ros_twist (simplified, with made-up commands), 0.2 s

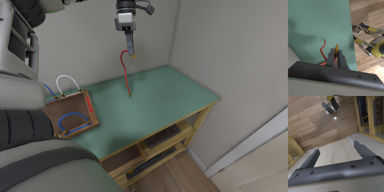R 300 -291 1054, 0 0 -100, 56 83 0, 110. L 448 354 1143, -11 -15 -98, -82 -55 18, 12. Base. Head 35 41. Camera 109 48 1298, 61 44 -66, 58 -81 0

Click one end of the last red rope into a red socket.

right_twist: {linear: {x: 0.000, y: 0.000, z: 0.000}, angular: {x: 0.00, y: 0.00, z: 0.00}}
right_gripper: {position: 0.110}
left_twist: {linear: {x: -0.002, y: 0.002, z: 0.000}, angular: {x: 0.00, y: 0.00, z: 0.00}}
left_gripper: {position: 0.000}
cmd_vel: {linear: {x: 0.000, y: 0.000}, angular: {z: 0.31}}
head: {pan: 0.00, tilt: 0.00}
